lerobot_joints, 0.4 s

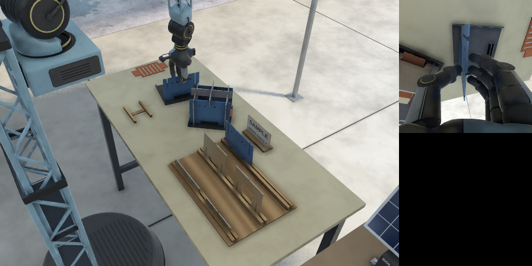R joints -11 67 9 105 -2 3 -60, 635 231 975, 6 16 -99, 23 96 17, 12, tips 0 -20 175, 30 16 178, 0 16 178, -30 16 178. Torso joints 895. Camera -106 -1020 1940, 41 61 -67, 83 -56 0
{"j1.pos": -10.9, "j2.pos": 66.8, "j3.pos": 8.9, "j4.pos": 104.8, "j5.pos": -2.1, "j6.pos": 3.1, "j7.pos": -60.3, "grip.pos": 8, "thumb_x.pos": 0.0, "thumb_y.pos": -19.8, "thumb_z.pos": 175.4, "index_x.pos": 30.3, "index_y.pos": 15.5, "index_z.pos": 177.7, "middle_x.pos": 0.0, "middle_y.pos": 15.8, "middle_z.pos": 177.7, "ring_x.pos": -30.3, "ring_y.pos": 15.6, "ring_z.pos": 177.7, "t1.pos": 894.7}

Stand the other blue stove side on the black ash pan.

{"j1.pos": -8.4, "j2.pos": 59.1, "j3.pos": 8.9, "j4.pos": 110.6, "j5.pos": -1.4, "j6.pos": 5.1, "j7.pos": -58.6, "grip.pos": 16, "thumb_x.pos": 0.0, "thumb_y.pos": -25.4, "thumb_z.pos": 175.4, "index_x.pos": 30.3, "index_y.pos": 22.5, "index_z.pos": 177.7, "middle_x.pos": 0.0, "middle_y.pos": 22.7, "middle_z.pos": 177.7, "ring_x.pos": -30.3, "ring_y.pos": 23.0, "ring_z.pos": 177.7, "t1.pos": 894.6}
